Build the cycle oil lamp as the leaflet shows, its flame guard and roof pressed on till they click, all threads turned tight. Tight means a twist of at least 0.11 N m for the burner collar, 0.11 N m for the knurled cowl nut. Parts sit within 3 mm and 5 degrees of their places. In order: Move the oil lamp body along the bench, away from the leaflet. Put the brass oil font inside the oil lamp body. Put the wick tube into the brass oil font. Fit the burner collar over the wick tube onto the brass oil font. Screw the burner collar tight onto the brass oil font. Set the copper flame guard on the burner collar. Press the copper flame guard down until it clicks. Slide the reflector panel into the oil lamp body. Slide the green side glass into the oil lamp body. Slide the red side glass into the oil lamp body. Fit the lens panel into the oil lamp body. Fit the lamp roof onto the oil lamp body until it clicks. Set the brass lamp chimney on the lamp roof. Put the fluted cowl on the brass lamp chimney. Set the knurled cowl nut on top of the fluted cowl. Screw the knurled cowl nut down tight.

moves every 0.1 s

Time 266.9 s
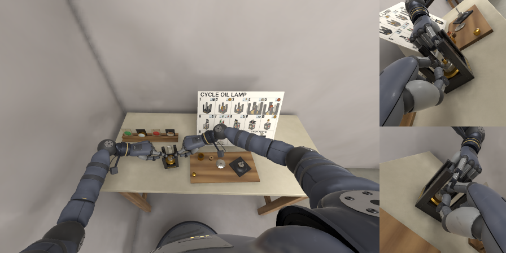C551 R494667340463593494409463485000t533578595i530610621m506540564r490537559l478537555e588604300 L455667334536593509410537478000t532422594i527391622m505460564r490462559l478463555e415623250

R496503509 L504503490
R494506505 L504506496
R497508501 L503508500
R499508499 L502508501
R499507498 L502507501
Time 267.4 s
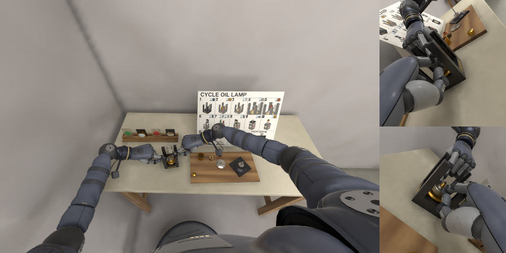C551 R492670342463593494409463485000t533578595i529610621m506540564r490537559l478537555e584606301 L457670331536593509410537478000t532422594i528390622m505460564r490462559l478463555e416624248

R499508498 L502507501i501499499
R498510498 L502509502
R497512498i500498501 L503511502
R497513497 L503512501i499501501
L503511501i497502501
